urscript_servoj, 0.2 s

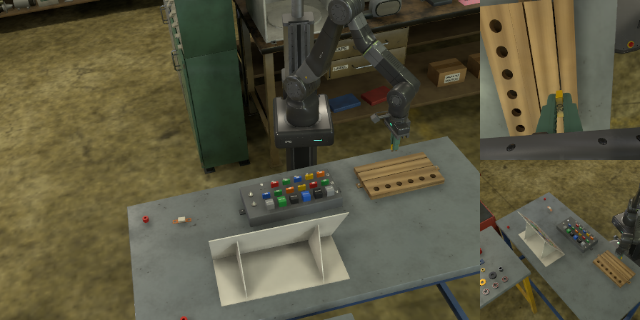R joints -50 34 89 0 56 126, 413 324 120, 0 0 -100, -97 -24 0, 8. Torso joints 501. Base. Camera 1976 -102 1406, -76 -8 -64, -2 100 -9
servoj([-0.8759, 0.5997, 1.5559, 0.0060, 0.9849, 2.2008])
rq_move(237)
set_torso([0.501])
set_base([0.000, 0.000, 0.0000])

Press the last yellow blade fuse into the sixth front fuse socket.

servoj([-0.7783, 0.5578, 1.6277, -0.0002, 0.9578, 2.1065])
rq_move(255)
set_base([0.000, 0.000, -0.0001])
